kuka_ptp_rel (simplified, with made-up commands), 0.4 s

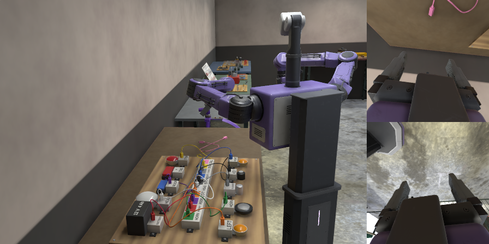R joints 135 52 57 106 -27 -120 18, 460 -273 280, -7 -16 -99, 93 -37 -1, 94. L joints 102 23 76 81 -74 -118 -31, 629 171 208, 38 49 -79, -79 61 0, 94. Torso joints 744. Base. Camera -1199 935 749, 91 -31 -29, -34 -94 -4

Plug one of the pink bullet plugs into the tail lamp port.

R: PTP_REL {A1 -0.05, A2 -0.01, A3 0.00, A4 -0.07, A5 -0.02, A6 0.01, A7 -0.06}
R: GRIP(93.8)
L: PTP_REL {A1 -1.17, A2 -0.38, A3 -1.02, A4 -0.33, A5 -1.99, A6 1.41, A7 -0.01}
L: GRIP(54.0)
SET_base({forward 0.0, left 0.0, turn_left 0.04})
